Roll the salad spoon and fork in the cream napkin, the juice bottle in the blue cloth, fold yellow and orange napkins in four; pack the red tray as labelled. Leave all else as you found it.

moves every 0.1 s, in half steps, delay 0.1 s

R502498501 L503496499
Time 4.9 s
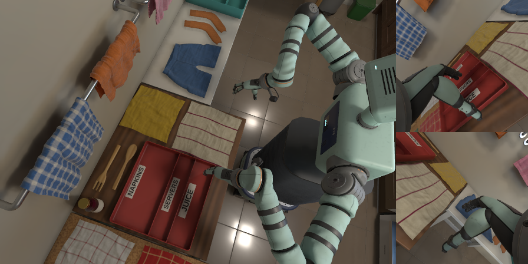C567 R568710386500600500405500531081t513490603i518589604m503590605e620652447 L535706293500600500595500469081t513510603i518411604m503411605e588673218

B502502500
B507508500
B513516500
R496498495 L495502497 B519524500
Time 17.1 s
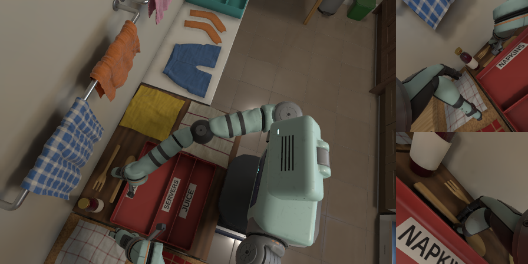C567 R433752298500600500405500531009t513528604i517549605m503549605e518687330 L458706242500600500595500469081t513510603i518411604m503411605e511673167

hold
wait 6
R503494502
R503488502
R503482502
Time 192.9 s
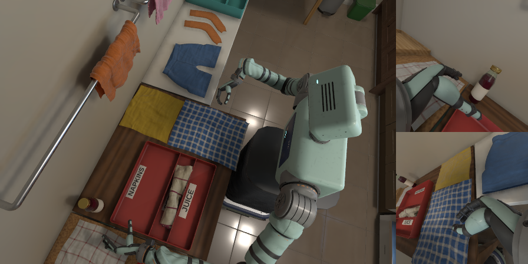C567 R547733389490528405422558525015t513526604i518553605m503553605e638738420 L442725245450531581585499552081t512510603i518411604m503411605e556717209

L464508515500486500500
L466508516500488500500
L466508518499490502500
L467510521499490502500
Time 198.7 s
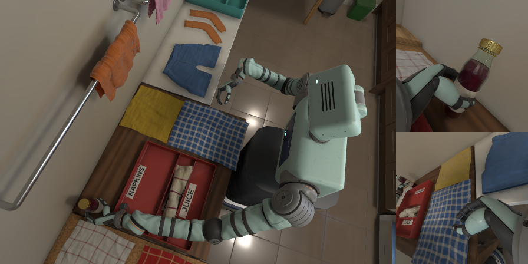C567 R547733389490528405422558525015t513526604i518553605m503553605e638738420 L414737267436531570574500567045t513488605i517431605m503430605e532724245

Lt502476495i500515498m500510499
Lt503464488i499523495m500514497
Lt504461486i499525494m500515497
Lt504460485i499526493m501517496
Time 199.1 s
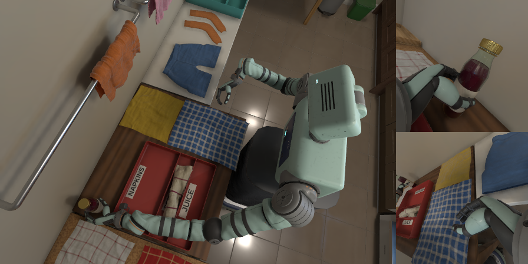C567 R547733389490528405422558525015t513526604i518553605m503553605e638738420 L414737267436531570574500567045t513488605i518431605m503430605e532724245

hold
hold
hold
hold
L503488499
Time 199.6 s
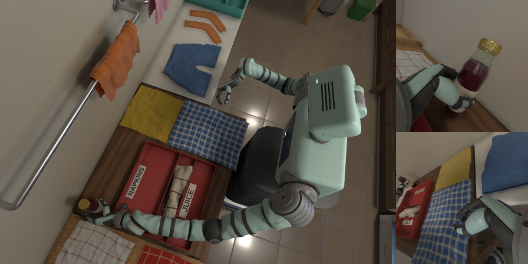C567 R547733389490528405422558525015t513526604i518553605m503553605e638738420 L414737267436531570574500567044t513487605i517432605m504430605e532724245

L503482499
L504476501
L504474501
L507470500
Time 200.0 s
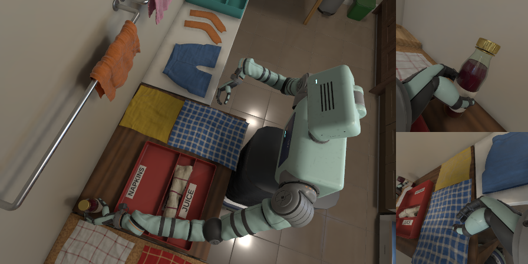C567 R547733389490528405422558525015t513526604i518553605m503553605e638738420 L414735267436531571574500567044t512487604i517432605m504430605e533724245

L507470500
L506472499
L506470499
L510470499
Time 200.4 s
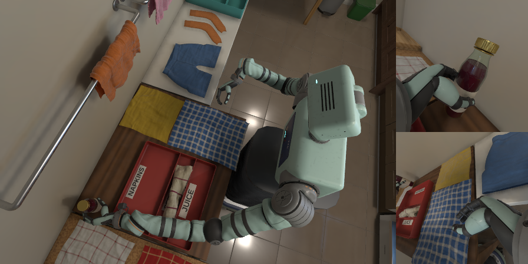C567 R547733389490528405422558525015t513526604i518553605m503553605e638738420 L414730267436531570574500567044t512487604i517432605m504430605e533724244

L513470499
L517468499
L520468499
L522468500
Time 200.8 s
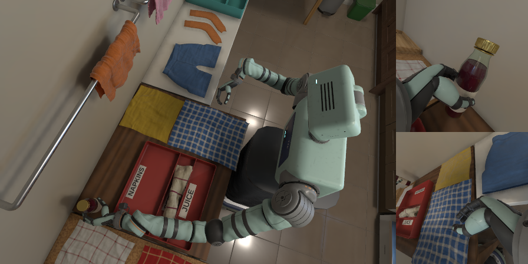C567 R547733389490528405422558525015t513526604i518553605m503553605e638738420 L417724267436531570574500567044t512487604i517432605m504430605e534725244

L522468500
L514478500
hold
hold
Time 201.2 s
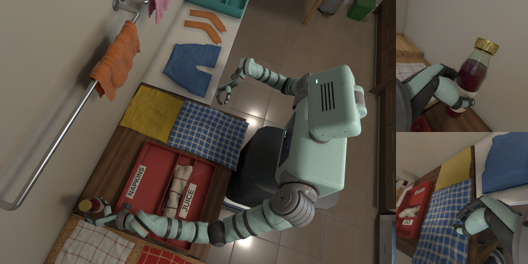C567 R547733389490528405422558525015t513526604i518553605m503553605e638738420 L420720267436531570574500567044t512487604i517432605m504430605e536727242

L503494499
hold
hold
L504492501
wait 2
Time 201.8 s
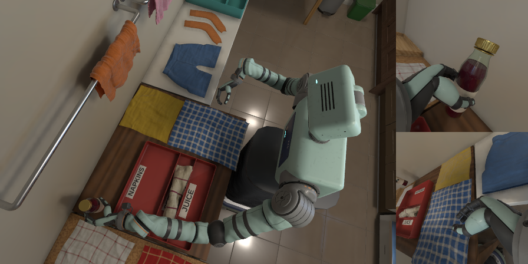C567 R547733389490528405422558525015t513526604i518553605m503553605e638738420 L420719267436531571574500567044t512487604i517432605m504430605e536727242

hold
L523490513493506496500
L542484523487510491500
L549484527485512490500e513504480
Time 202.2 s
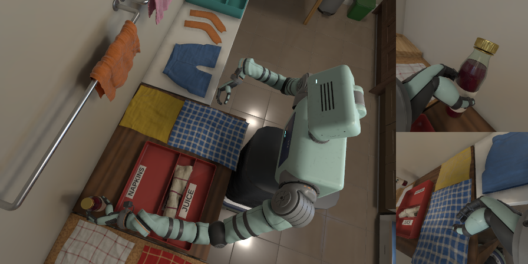C567 R547733389490528405422558525015t513526604i518553605m503553605e638738420 L423719269439535571576501565044t512487604i517432605m503430605e537727242

L548486529485512490500e512500479
L546486528485512490500
L545486527485512490500
L545488530485512490500
